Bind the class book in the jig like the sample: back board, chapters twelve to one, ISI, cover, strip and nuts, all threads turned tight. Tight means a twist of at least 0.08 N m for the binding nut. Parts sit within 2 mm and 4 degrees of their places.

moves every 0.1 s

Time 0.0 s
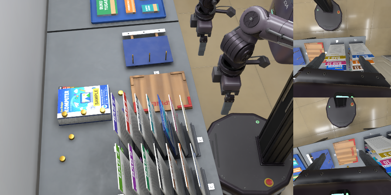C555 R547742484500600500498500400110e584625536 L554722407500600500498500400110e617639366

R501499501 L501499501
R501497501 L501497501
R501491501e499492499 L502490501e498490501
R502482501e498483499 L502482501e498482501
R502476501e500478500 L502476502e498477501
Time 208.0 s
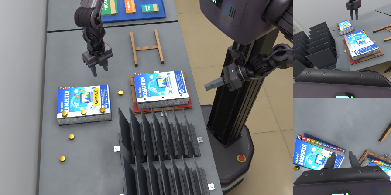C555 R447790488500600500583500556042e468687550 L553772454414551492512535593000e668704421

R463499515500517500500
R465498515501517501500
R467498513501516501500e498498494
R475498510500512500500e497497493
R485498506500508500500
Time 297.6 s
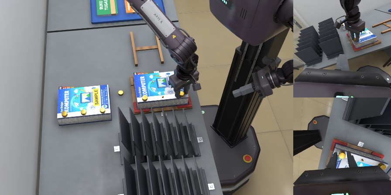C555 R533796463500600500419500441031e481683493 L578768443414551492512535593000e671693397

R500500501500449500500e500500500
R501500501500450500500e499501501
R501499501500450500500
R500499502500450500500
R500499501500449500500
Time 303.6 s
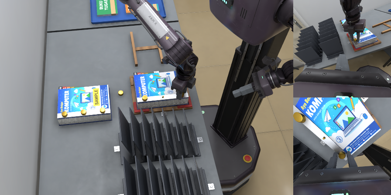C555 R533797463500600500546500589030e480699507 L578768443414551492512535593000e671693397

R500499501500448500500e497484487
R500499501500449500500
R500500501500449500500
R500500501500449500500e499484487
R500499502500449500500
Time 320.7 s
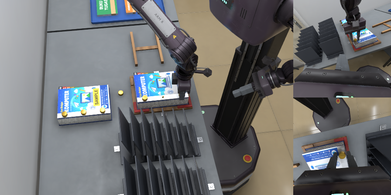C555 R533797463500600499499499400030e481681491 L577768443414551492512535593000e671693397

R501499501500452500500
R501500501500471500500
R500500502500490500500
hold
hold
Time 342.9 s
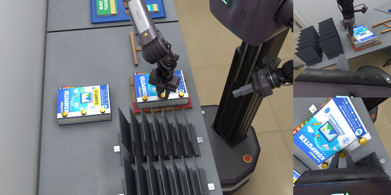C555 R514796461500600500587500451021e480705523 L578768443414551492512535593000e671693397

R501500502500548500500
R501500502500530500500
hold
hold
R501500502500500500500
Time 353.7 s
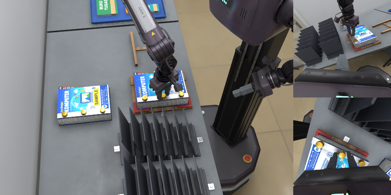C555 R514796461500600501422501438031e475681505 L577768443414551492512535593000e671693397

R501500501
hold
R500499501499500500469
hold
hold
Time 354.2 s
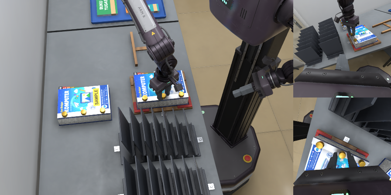C555 R514796461501600500422500438031e475681506 L578768443414551492512535593000e671693397

hold
hold
hold
R501500502500503501500
R501500501500522500500
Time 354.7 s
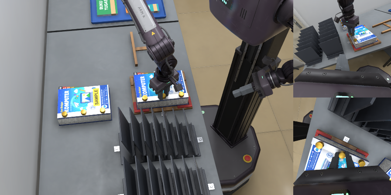C555 R514796461500600500421500439020e475682506 L577768443414551492512535593000e671693397

R501500501500542500500
R501500501500551500500
R501500501500552499500
R501500501500553500500
R501500501500553500500
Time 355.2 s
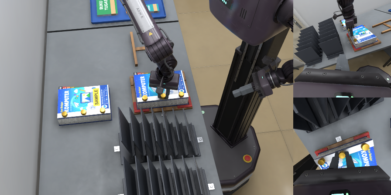C555 R514796461500600500403500525020e476690512 L577768443414551492512535593000e671693397

R501500501500552500500
R500500501500552500500e502511509
R500500501499553500500
R500500501500552500500
R500500502500552500500
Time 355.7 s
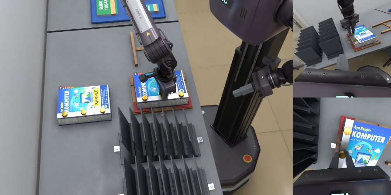C555 R514796461500600500469500595020e477697518 L578768443414551492512535593000e671693397

R500500502500552500500
R500500502500552500500e503509506
R500500502500552500500
R500500502500552500500
R500500502500553500500
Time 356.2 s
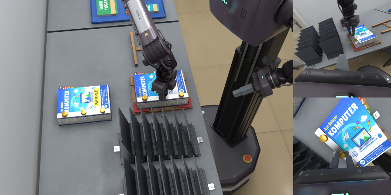C555 R514796461500600500563500578020e479703522 L578768443414551492512535593000e671693397

R500500502500553500500
R500500502500552500500e501501500
R500500502500552500500
R500500502500552500500e500499499
R500500502500552500500e499498498
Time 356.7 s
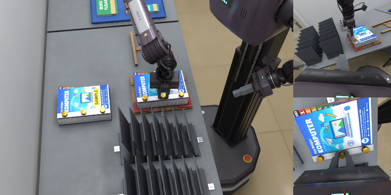C555 R514797461500600500599500489020e481706523 L578768443414551492512535593000e671693397

R501500502500552500500
R501500502500552500500
R501500502500549500500e504508504
R501500502500531500500
hold
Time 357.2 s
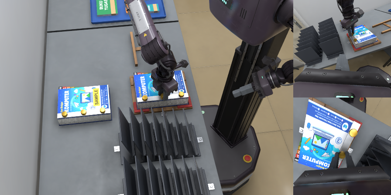C555 R514797461500600500557500418020e482709525 L577768443414551492512535593000e671693397

hold
hold
R501500502500500500510
hold
hold
hold
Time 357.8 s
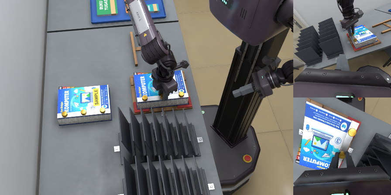C555 R514797461500600500555500417021e482709525 L577768443414551492512535593000e671693397

hold
hold
R500499500500487500500
R500499500500466500500
R500500501500453500500
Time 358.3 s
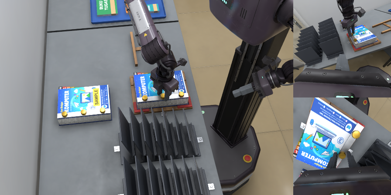C555 R514797461500600500574500433030e482708524 L577768443414551492512535593000e671693397

R500500501500449500500e494489494
R500499501500448500500
R501499501500447500500
R501500501500447500500
R501499501500448500500e495487492
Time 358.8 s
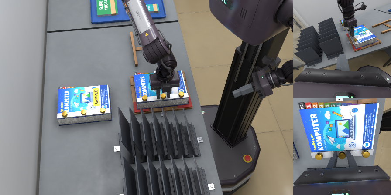C555 R514797461500600500597500525030e479702521 L577768443414551492512535593000e671693397

R500499501500448500500
R500499500500448500500
R501500501500448500500e496487490
R501500501500448500500
R500499501500447500500
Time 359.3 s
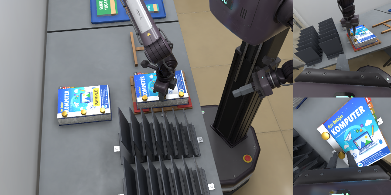C555 R514797461500600500541500591030e477695516 L577768443414551492512535593000e671693397

R500499501500447500500
R500499501500448500500e497485490
R500500501500448500500
R500500501500448500500
R501499501500448499500
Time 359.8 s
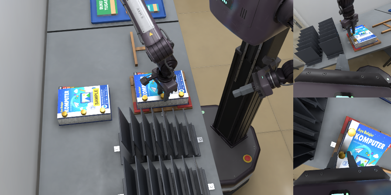C555 R514797461500600500437500578030e475688510 L578768443414551492512535593000e671693397

R501499501500448499500e500484487
R500500501500448500500
R500499501499448500500
R501499502500448500500e500495496
R500499502500448500500e500499499
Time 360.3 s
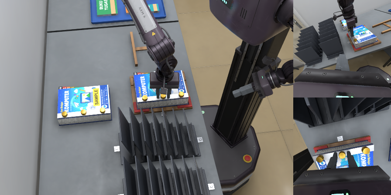C555 R514797461500600500401500490030e476681505 L578768443414551492512535593000e671693397

R500500502500448500500e500499499
R500500501500459500500
R500500501500480500500
hold
hold
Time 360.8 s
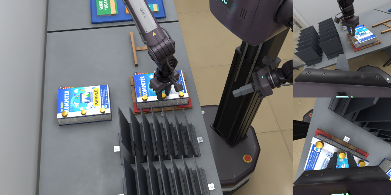C555 R514797461500600501422500437030e476680504 L578768443414551492512535593000e671693397

hold
R501499501500501500470
hold
hold
R500500501
hold
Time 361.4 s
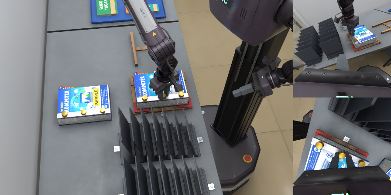C555 R514797461500600501422500438021e476680503 L578768443414551492512535593000e671693397

hold
R501500502499512500500
R501500502499533500500
R501500502500547500500
R501500502500552500500
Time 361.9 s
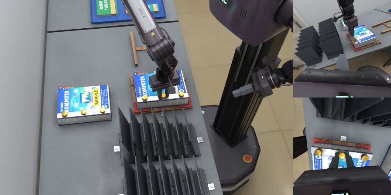C555 R514797461500600500403500476020e475684507 L577768443414551492512535593000e671693397

R501500502500552500500
R501500502500552500500
R501500502500553500500e501513510
R501500502500553500500
R501500502500552500500
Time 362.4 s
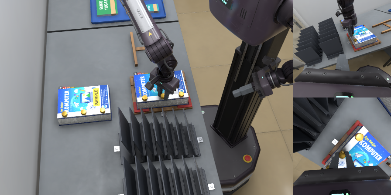C555 R514797461500600500427500569020e476692514 L577768443414551492512535593000e671693397

R501500502500552500500
R501500502500553500500
R501500502500552500500e503511508
R500500502500552500500
R500500502500553500500
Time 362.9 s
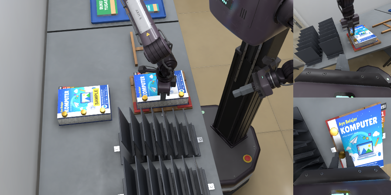C555 R514797461500600500518500598020e478699519 L578768443414551492512535593000e671693397

R500500502500552500500
R500500502500552500500
R500500502500552500500e504509506
R500500502500552500500
R500500502500552500500
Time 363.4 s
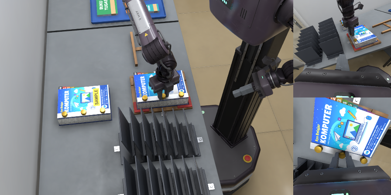C555 R514797461500600500592500538020e480705523 L578768443414551492512535593000e671693397

R500500502500552500500e501502501
R500500502500553500500e499499499
R500500502500553500500e499498498
R500500502500552500500e500499499
R500500502500552500500
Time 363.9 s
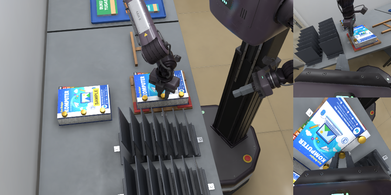C555 R514797461500600500582500443020e481706523 L578768443414551492512535593000e671693397

R500500502500540500500
R500500502500519500500
hold
hold
R500500502500500500510
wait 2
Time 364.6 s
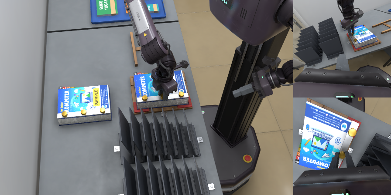C555 R514797461500600500555500417020e482708525 L578768443414551492512535593000e671693397

hold
hold
hold
R501499500500496501500
R501499500500477501500
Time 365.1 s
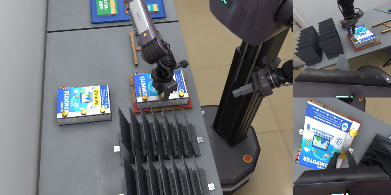C555 R514797461500600500557500418030e482708524 L577768443414551492512535593000e671693397

R501499500500458500500e495490494
R500499501500450500500
R500500501500448500500
R501500501500447500500
R500499500500448500500e494487492
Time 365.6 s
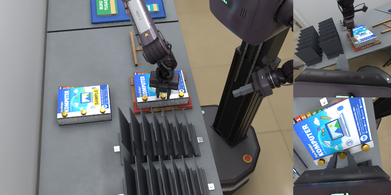C555 R514797461499600500600501495030e479703521 L577768443414551492512535593000e671693397

R501499501500448500500
R501499501500448500500
R501500501500448500500e495487492
R500500501500447500500
R500499501500447500500
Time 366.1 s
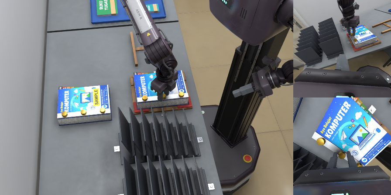C555 R514797461500600500558500581030e477696516 L577768443414551492512535593000e671693397

R500499501500448500500
R500499501500448500500e497485489
R500500501500448500500
R501499501500448500500
R501499501500448500500
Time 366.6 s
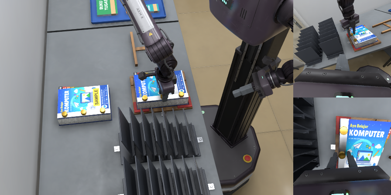C555 R514797461500600500463500593030e475689511 L577768443414551492512535593000e671693397

R501499501500448500500e500485487
R500500501500448500500
R500500501500448500500
R500499501500448500500e500490493
R501499501500447499500e500495497
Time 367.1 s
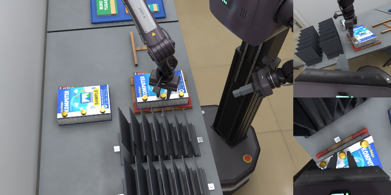C555 R514797461500600500402500520030e476681505 L578768443414551492512535593000e671693397

R500500501500448500500e500499499
R500500501500448500500e500501500
R500499502500451500500e500501501
R500499502500470500500
R500500501500490500500
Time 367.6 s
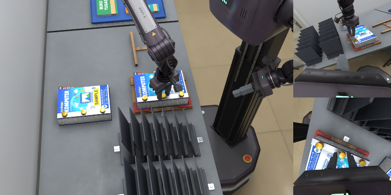C555 R514797461500600501421500439030e476681505 L577768443414551492512535593000e671693397

hold
hold
R501499501499500500470
hold
R500500502500500500500
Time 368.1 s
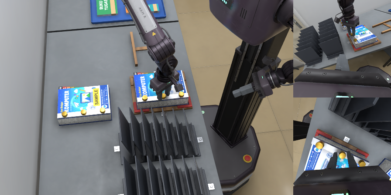C555 R514797461500600500422500438025e476681505 L577768443414551492512535593000e671693397

hold
R500500502
hold
R500500502500504500500
R500500502500522500500
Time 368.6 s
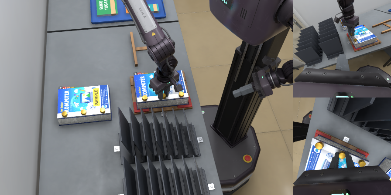C555 R514797461500600500418500443020e476681505 L578768443414551492512535593000e671693397

R500500502500542500500
R500500502500551500500
R501500502500552500500
R501500502500552500500
R501500502500552500500e501512509
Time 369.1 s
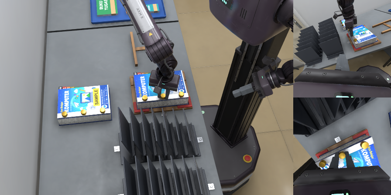C555 R514797461500600500406500535020e476689512 L577768443414551492512535593000e671693397

R501500502500552500500
R501500502500553500500
R501500502500553500500
R501500502500552500500
R501500502500552500500
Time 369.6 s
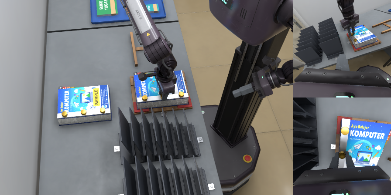C555 R514797461500600500479500598020e477697517 L577768443414551492512535593000e671693397

R501500502500552500500e503510508
R501500502499552500500
R501500502500552500500
R501500501500552500500
R501500501500552500500
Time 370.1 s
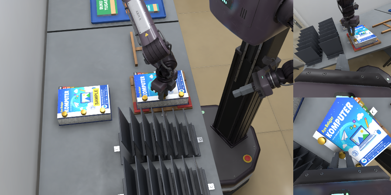C555 R514797461500600500570500571020e480703521 L578768443414551492512535593000e671693397

R501500501500552499500e504509506
R501500501499552500500
R501500501500552500500e500502501
R501500501500553500500e499499499
R501500501500553500500e499498498
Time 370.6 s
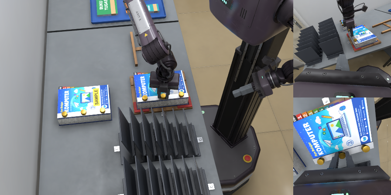C555 R514797461500600500598500480021e481706523 L577768443414551492512535593000e671693397

R500500501500553500500e500500500
R500500501500553500500
R500500501500549500500
R500500501499531500500
hold
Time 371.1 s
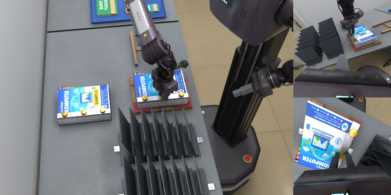C555 R514797461500600500557500418021e482709525 L578768443414551492512535593000e671693397

R500500501500502500500
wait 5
R501500500
R502499500
hold
hold
